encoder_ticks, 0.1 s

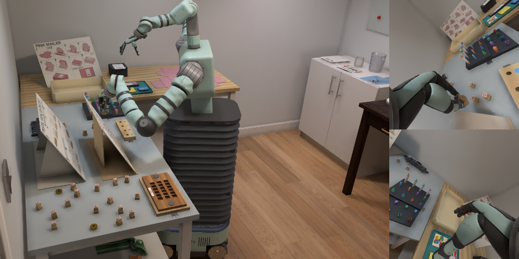R joints 77 121 -67 129 -105 59 -160, 403 -397 303, 0 0 -100, 100 0 0, 81, tips 13 -10 103, 18 89 104, 3 90 105. L joints 40 38 -28 119 72 -96 47, 479 104 153, 7 -3 -100, -78 62 -7, 3, tips 12 -27 105, 13 -49 106, 5 -37 56. Torso joints 250. Base. Camera 129 1964 970, -5 -90 -44, -100 4 5
2923,3422,1282,3514,848,2715,231,81,13,-10,103,18,89,104,3,90,105,2505,2478,1724,3399,2862,959,2580,3,12,-27,105,13,-49,106,5,-37,56,250,0,0,2048

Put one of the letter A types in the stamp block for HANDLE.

2923,3422,1284,3514,847,2717,231,81,13,-10,103,18,89,104,3,90,105,2425,2566,1791,3452,3025,1039,2308,0,13,-36,103,14,-42,104,5,-37,56,250,0,0,2048
